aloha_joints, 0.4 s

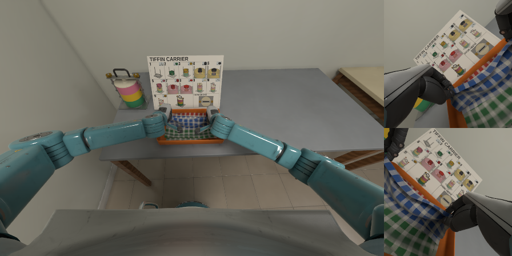R joints 44 25 -66 99 -4 -70 69, 542 -89 90, 28 0 -96, 96 1 28, 0, tips 17 49 121, 23 56 126, 4 50 123. L joints 57 33 -82 104 1 -72 83, 541 116 109, 31 1 -95, -95 -1 -31, 0, tips 17 -47 122, 22 -58 127, 5 -49 123. Torso joints 347. Base. Head 0 55. Camera 127 0 612, 57 0 -82, 0 -100 0
[1.002, 0.578, -1.437, 1.824, 0.015, -1.253, 1.456, 0.00, 0.017, -0.047, 0.122, 0.022, -0.058, 0.127, 0.005, -0.049, 0.123, 0.765, 0.434, -1.153, 1.731, -0.075, -1.227, 1.210, 0.00, 0.017, 0.049, 0.121, 0.023, 0.056, 0.126, 0.004, 0.050, 0.123, 0.347, 0.000, 0.000, 0.000, 0.001, 0.961]

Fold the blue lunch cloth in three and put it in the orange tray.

[1.022, 0.541, -1.421, 1.701, 0.109, -1.177, 1.404, 0.00, 0.019, -0.069, 0.110, 0.019, -0.034, 0.115, 0.005, -0.044, 0.121, 0.824, 0.391, -1.123, 1.605, 0.112, -1.216, 1.112, 0.00, 0.019, 0.069, 0.111, 0.019, 0.035, 0.116, 0.005, 0.044, 0.120, 0.347, 0.000, 0.000, 0.000, 0.001, 0.960]
